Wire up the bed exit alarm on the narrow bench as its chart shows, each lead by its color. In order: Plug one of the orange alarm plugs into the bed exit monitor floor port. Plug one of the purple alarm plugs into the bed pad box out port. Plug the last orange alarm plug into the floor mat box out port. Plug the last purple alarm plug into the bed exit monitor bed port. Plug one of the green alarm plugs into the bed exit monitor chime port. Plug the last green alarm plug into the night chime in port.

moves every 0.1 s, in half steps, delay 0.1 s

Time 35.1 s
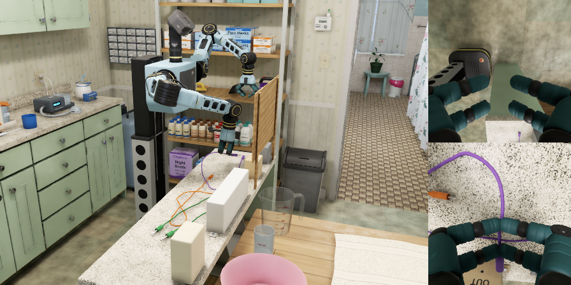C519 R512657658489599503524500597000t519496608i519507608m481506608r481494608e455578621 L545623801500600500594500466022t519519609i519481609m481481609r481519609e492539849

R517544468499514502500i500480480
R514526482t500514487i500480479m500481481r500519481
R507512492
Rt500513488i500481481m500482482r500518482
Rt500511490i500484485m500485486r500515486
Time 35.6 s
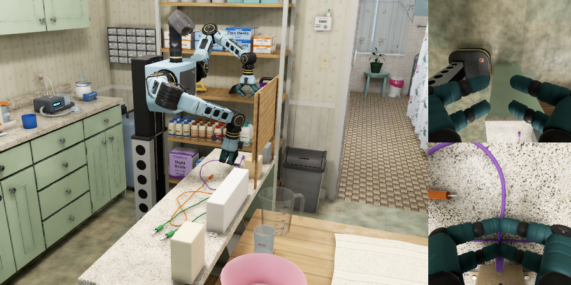C519 R514664652488599504533500594000t519496608i519507608m481506608r481494608e456581622 L545623801500600500594500466022t519519609i519481609m481481609r481519609e492539849

Rt500508494i500487490m500489491r500511491
Rt500507495i500489492m500491493r500509493
R504498500
R513496499501500503500
R518496498500502504500
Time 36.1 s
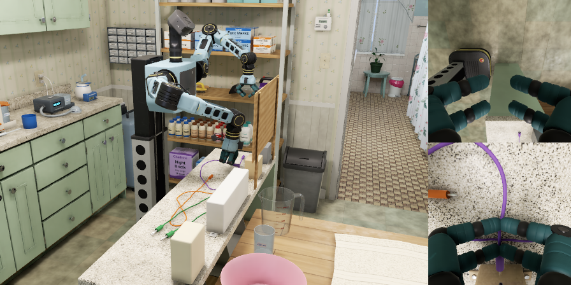C519 R515664652488599504533500594000t519496609i519507609m481506608r481494608e456581622 L545623801500600500594500466022t519519609i519481609m481481609r481519609e492539849

R519496496
R514498497
R512498496
R510498497
R510498495
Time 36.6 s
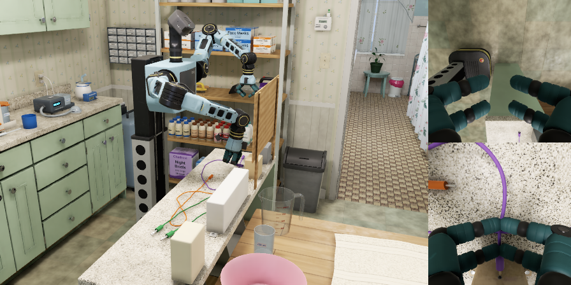C519 R518664652486599505534501594000t519495609i519507609m481506608r481494608e460581623 L545623801500600500594500466022t519519609i519481609m481481609r481519609e492539849

R510498495
hold
Rt500508493i500488490m500490491r500511491
R503500499t500510492i500485488m500487489r500513489
Rt500511490i500484485m500486486r500515486
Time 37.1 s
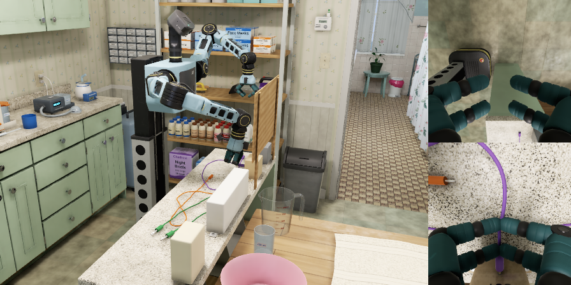C519 R519664651486599505534500594000t519496609i519507609m481506608r481494608e461581623 L545623801500600500594500466022t519519609i519481609m481481609r481519609e492539849

Rt500512489i500482483m500484484r500516484
Rt500514487i500480479m500481481r500519481
R510498497t500514486i500479478m500481479r500519479
R517498494
R525498490
R525498490
